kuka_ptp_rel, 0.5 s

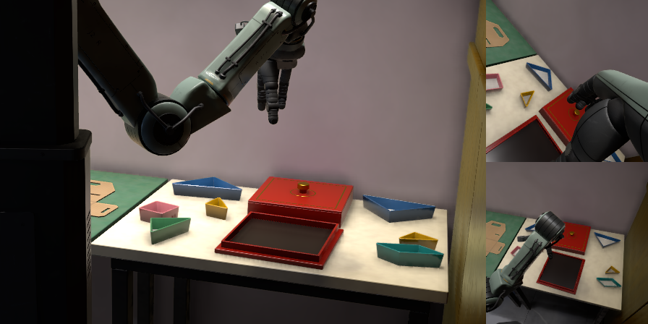R joints 68 30 105 38 -114 -46, 391 -449 302, 0 0 -100, 100 0 0, 115, tips 19 -13 148, 27 125 149, 5 126 150, -16 126 145. Torso joints 712. Base. Camera -1173 -242 609, 96 -10 -26, -9 -100 4

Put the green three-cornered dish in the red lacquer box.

GRIP(82.1)
SET_index({index_x -7.6, index_y 0.0, index_z -1.0})
SET_middle({middle_x 2.1, middle_y -72.0, middle_z -49.7})
SET_ring({ring_x 2.5, ring_y -75.3, ring_z -48.5})
